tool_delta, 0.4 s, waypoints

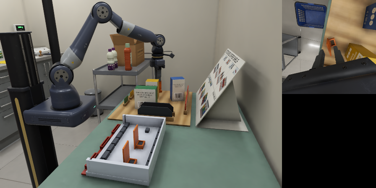R 91 305 1185, 0 100 0, 28 0 -96, 30. Base. Camera 1254, -1 32 95, 100 3 0

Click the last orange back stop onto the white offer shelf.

R500500524500500500470
